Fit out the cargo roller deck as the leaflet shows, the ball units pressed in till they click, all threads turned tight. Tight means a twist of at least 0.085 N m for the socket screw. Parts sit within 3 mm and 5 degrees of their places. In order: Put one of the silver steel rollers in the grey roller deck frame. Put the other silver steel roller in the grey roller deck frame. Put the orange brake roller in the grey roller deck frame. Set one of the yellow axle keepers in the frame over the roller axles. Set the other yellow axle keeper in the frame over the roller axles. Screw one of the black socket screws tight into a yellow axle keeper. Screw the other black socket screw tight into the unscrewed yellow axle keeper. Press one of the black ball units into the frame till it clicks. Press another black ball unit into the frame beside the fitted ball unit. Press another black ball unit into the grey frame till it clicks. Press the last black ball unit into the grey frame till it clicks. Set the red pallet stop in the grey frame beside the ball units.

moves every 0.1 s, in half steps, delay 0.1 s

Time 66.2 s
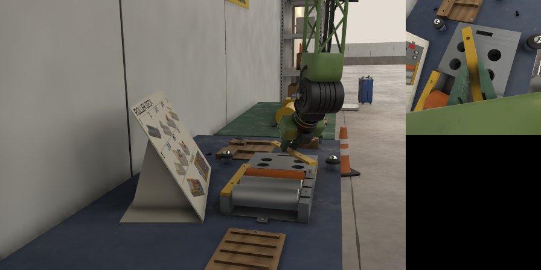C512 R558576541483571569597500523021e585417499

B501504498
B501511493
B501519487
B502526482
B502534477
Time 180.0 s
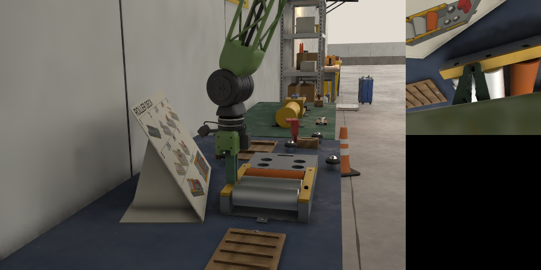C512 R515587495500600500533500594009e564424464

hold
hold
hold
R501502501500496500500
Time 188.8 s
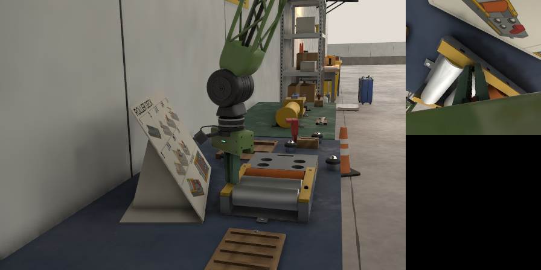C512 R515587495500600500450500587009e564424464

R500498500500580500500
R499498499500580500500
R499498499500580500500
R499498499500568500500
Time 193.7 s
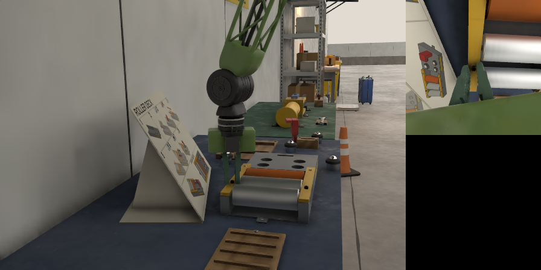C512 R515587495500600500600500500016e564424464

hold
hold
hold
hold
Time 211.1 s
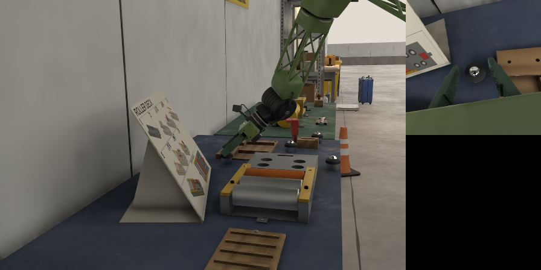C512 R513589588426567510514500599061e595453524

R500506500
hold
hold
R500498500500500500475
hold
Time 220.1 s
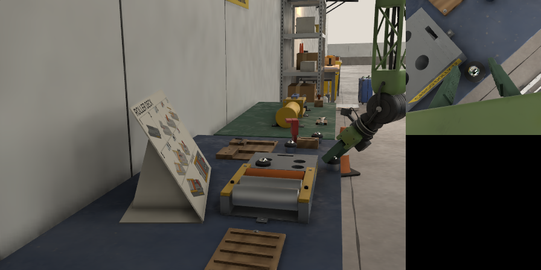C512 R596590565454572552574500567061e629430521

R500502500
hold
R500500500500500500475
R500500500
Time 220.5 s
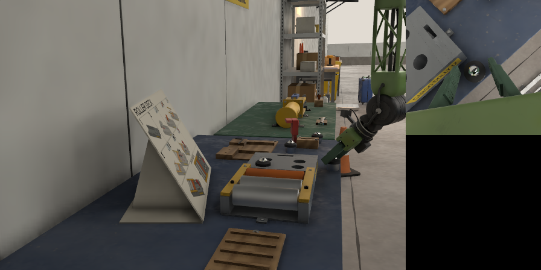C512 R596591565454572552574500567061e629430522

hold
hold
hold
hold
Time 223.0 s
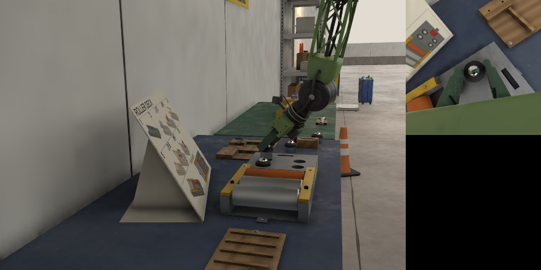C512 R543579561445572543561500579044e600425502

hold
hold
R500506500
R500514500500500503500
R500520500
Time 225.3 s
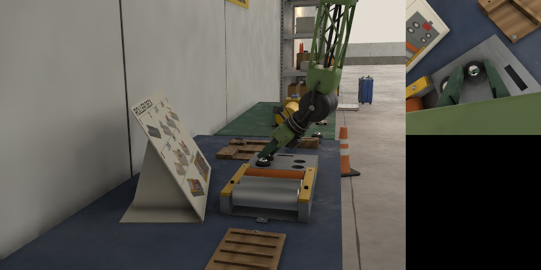C512 R543586561445571543562500579044e597431506

hold
R501502499
hold
hold
hold
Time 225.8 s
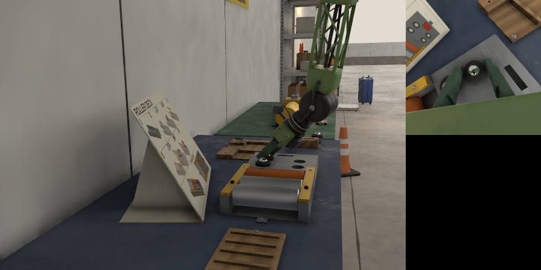C512 R543586561445571543562500579051e597431506

hold
R500484500
R503466506
R519454529500506500500
R534456558500512500510
R546466577501514501500
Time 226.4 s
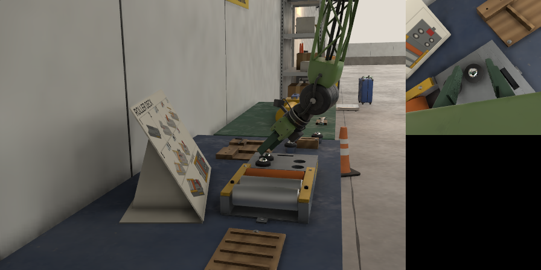C512 R545580564446571544563500578051e601426504

R551480583501514501500
R553490587501516501500
R553494587501516501500
R553500587503516500500
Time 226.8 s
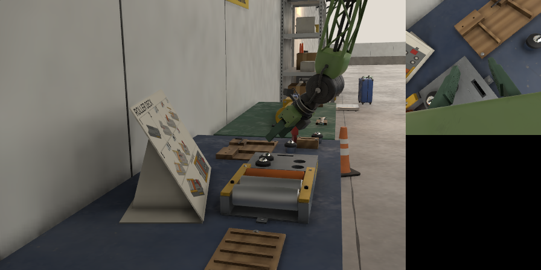C512 R556575582450570550571501570061e610425508

R554504586504516502500
R553506584503516503500
R553506584503514503500
R549510580504514502500
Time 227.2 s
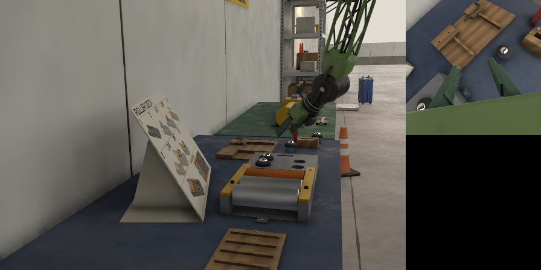C512 R569575603456569558580501560061e620430518

R545516573504512502500
R532516552503508500500
R520514531501506501500
R508508512
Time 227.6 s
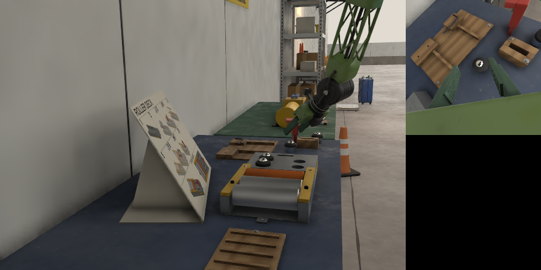C512 R578579617460567562584500554061e624436524

hold
R500500500
hold
hold
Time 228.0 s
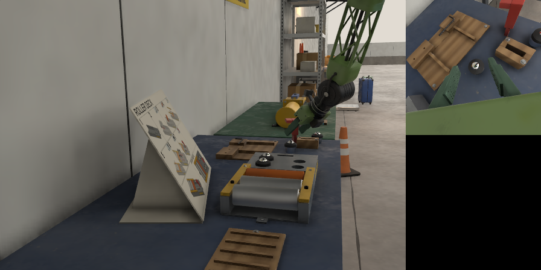C512 R579579617460567563585501553061e624436525

R500498500
R500498500
R500498500
hold
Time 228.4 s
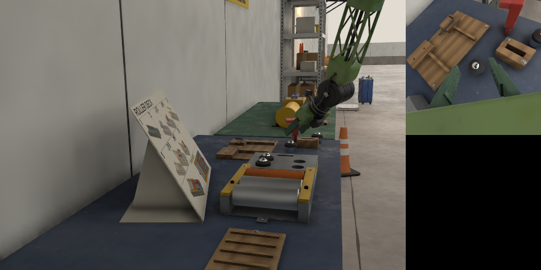C512 R579579618460567563585501553061e624436525

hold
hold
R494510511
R488522522
R486534523
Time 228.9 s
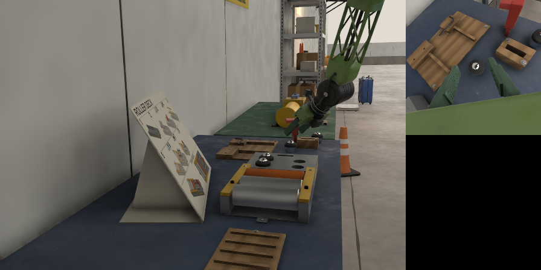C512 R578580618460567563585501553061e624437525

R489538518
R492534512501500499500
R496530504
R500520500
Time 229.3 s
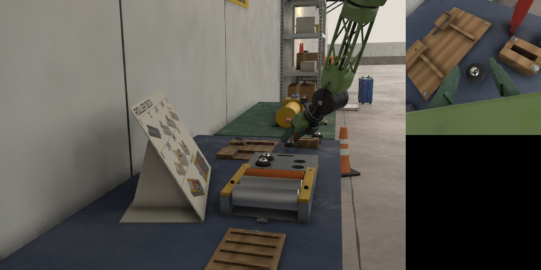C512 R576588623460567563585500553061e621444530

R500512500
hold
hold
R500500500500500500474
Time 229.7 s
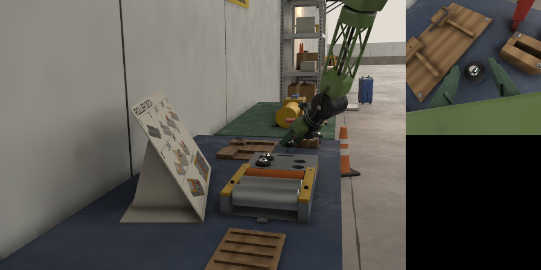C512 R575591623460567563585500553061e620447531

hold
hold
hold
hold
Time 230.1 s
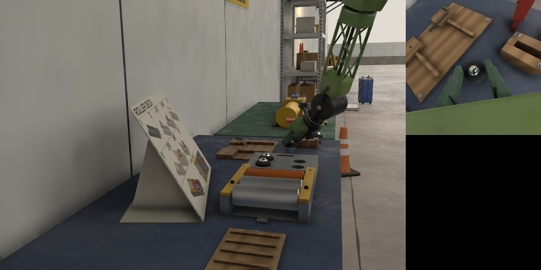C512 R575591623460567563585500553045e620447531

hold
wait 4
R501502499
hold
hold
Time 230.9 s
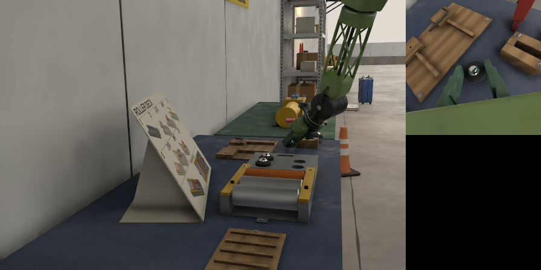C512 R576591623460567563585500553044e620447531

hold
R499482496
R498462486
R492448453500496500500
R488452419500490500500
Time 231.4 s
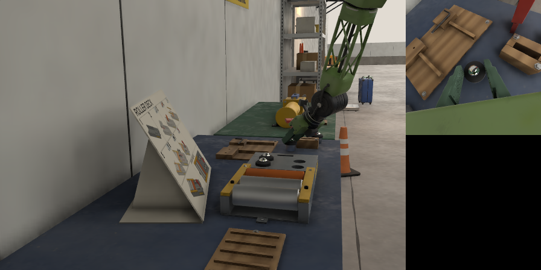C512 R575587621460567563585500553044e621443529

R486462399499488499500
R485472395497488500500
R482482392499488501500
R482484389500486500500
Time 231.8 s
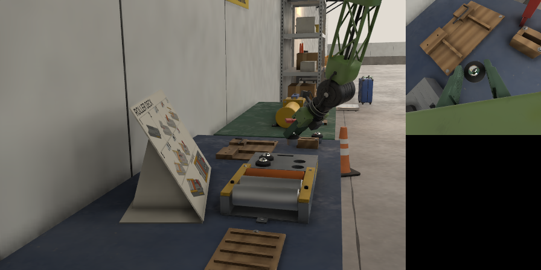C512 R572578601456567559580500560044e620431518

R484486390500486500500
R484488390500486500500
R482494389500486500500
R482494389499486501500
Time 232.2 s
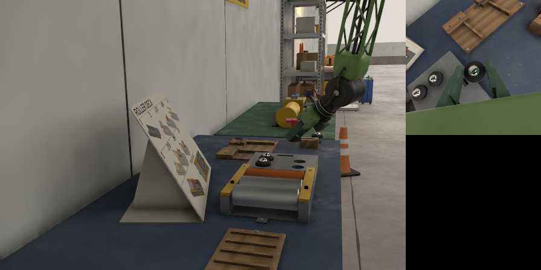C512 R568575577450567555574500568044e616423509

R482498389499486501500
R482502392500486500500
R485506400500486500500
R488510416500488500500
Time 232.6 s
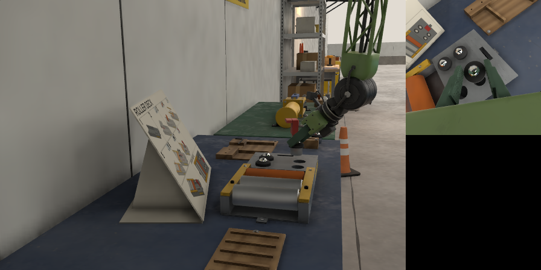C512 R564575552445567549566500575044e611419502

R492518447500492500500
R495522474
R498514491499498501500
hold
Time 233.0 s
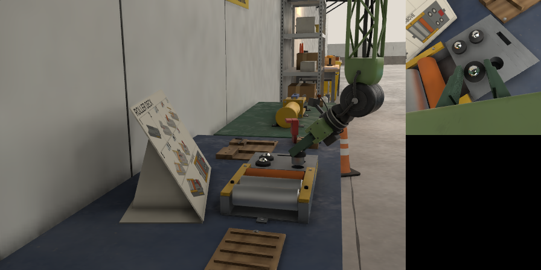C512 R562578540442567546562499579044e605421500

hold
hold
R501508501
R501516501499500499500
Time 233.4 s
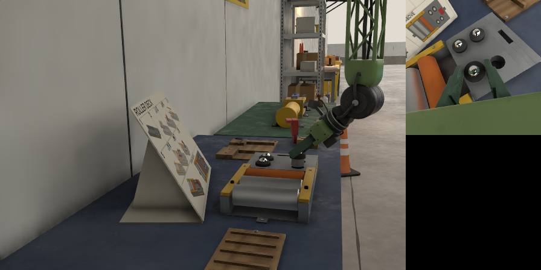C512 R562579539441567545561500579044e605421501

R500520500
R500520500
R500524500
R500522500
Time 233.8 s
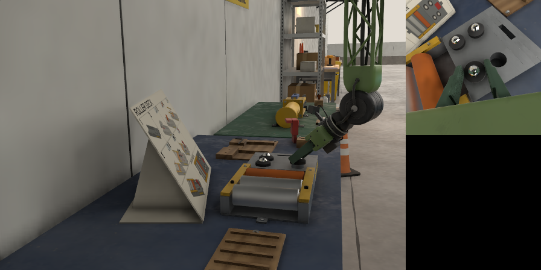C512 R562584539442568545561500579044e603425504

R500518500
R500514500
R500518500
R500522500
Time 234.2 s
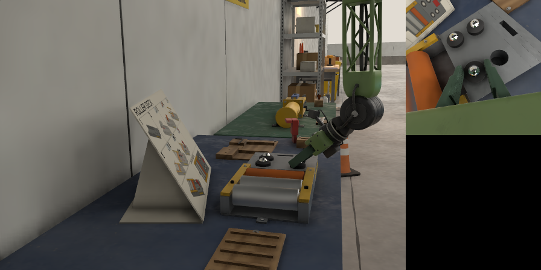C512 R562586539441567545561500579044e602428506

R500524500
hold
hold
R500510500
R501500499
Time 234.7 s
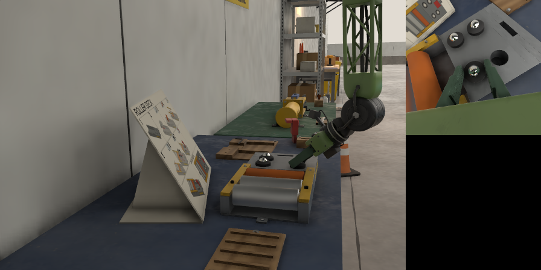C512 R562586539440566546561500579044e602429507

R501498499
hold
R501496499
hold
R501498499500500497510
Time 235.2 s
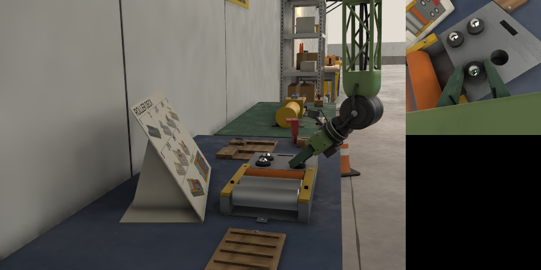C512 R562586539442568545561500579044e602428506

R501498499501500499507
R501500499
hold
hold
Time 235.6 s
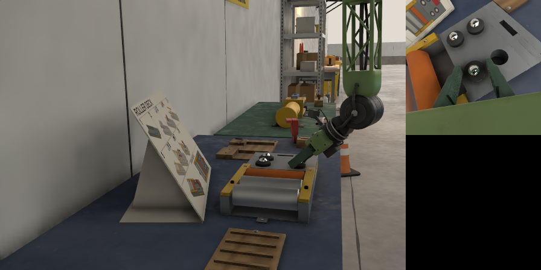C512 R562586539442568545561500579051e602428506

hold
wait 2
R501482504499500501500
R504462513497502503500
R515458540488504505500
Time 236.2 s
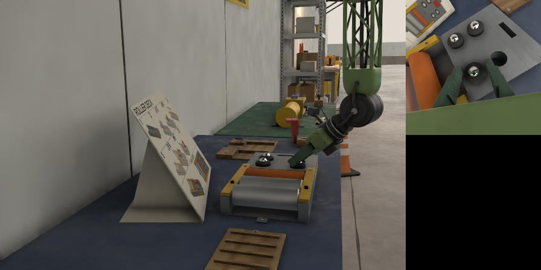C512 R562583540442568545561500579051e603426505

R524466570480506505510
R534478588476506503500
R535486592477506499500
R538494598482508492500
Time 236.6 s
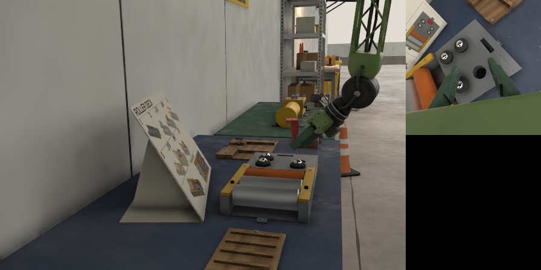C512 R569577558442573536565515575061e620419507

R540496597485510487500
R541498595488512484500
R541500595492514480500
R541500598497520479500
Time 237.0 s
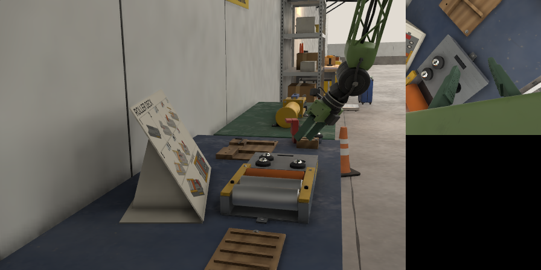C512 R577576577452581533572515568061e626420510

R542500600498528480500
R542502602498540486500
R541504601500552492500
R531502575502544496500
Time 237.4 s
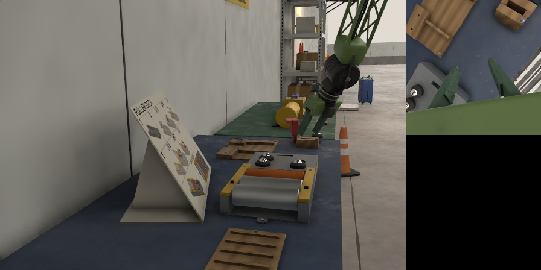C512 R587576599472587540588506548061e627423514

R519500545501530499500
R513498535500522500500
R510500534500520500500
R511500533503522500500
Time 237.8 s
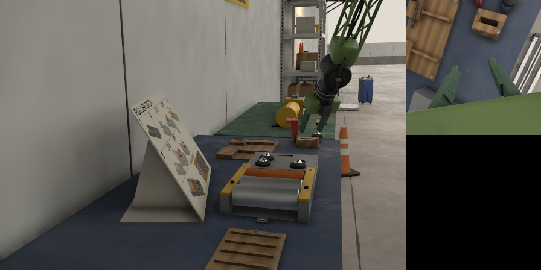C512 R592577609483587546596505527061e627427518

R514498536503524500500
R523500555506534500500
R533502578511546501500
R538504590514546498500
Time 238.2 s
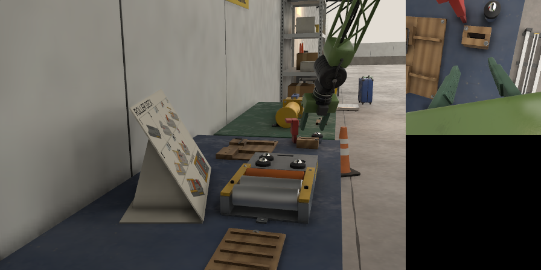C512 R597577620494586551600505504061e626430520

R540502594519538494500
R540504597523532490500
R539506599529526487500
R533508584529518487500
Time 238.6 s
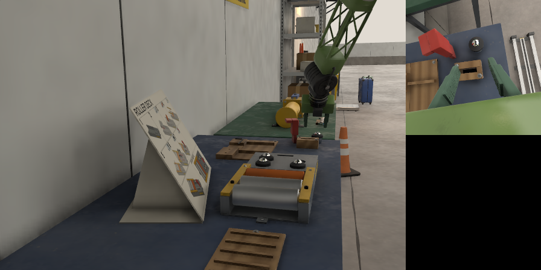C512 R606578640514577562597502476061e624441528

R523508558522510491500
R510506532514506495500
R505504512506502497500
hold
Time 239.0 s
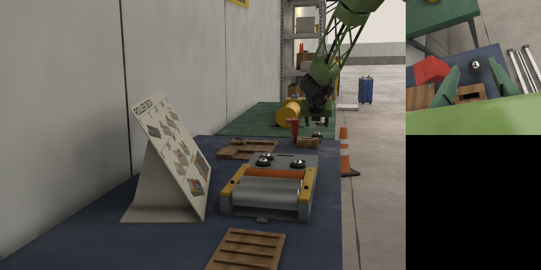C512 R610580651523567571595500469061e622450535

hold
hold
hold
R504510513
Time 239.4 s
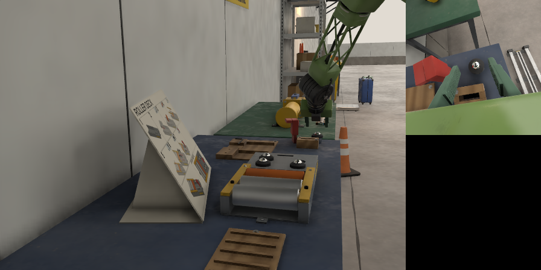C512 R610579651523567571595500469061e622450535

R509522524
R512534527
R508536520
R504534513
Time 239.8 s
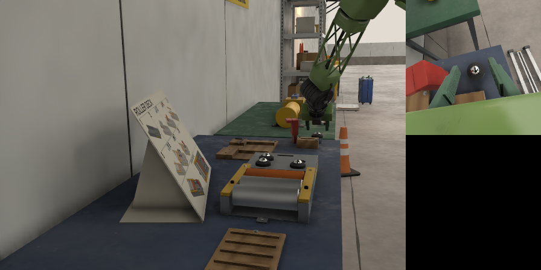C512 R612585656523567571595500469061e623455538

R503530506
R501520501
R500512500
hold
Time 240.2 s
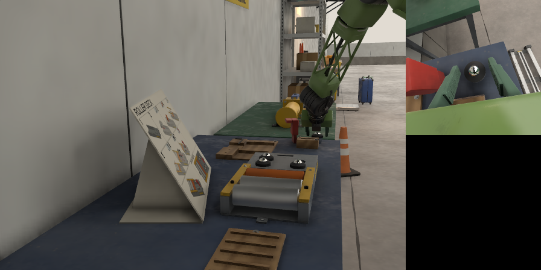C512 R613591657523567571595500469061e623461541

hold
R500500500500500500474
hold
hold
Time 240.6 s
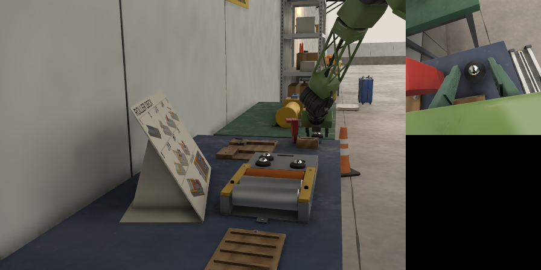C512 R613591657523567571595500469050e623461541

hold
hold
hold
hold
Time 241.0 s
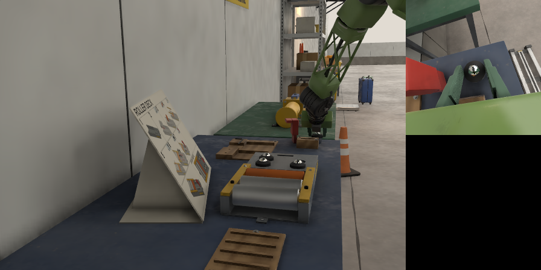C512 R613591657523567571595500469044e623461541

hold
R500480497
R498456491
R489438467499502501500
R477434440497504500500
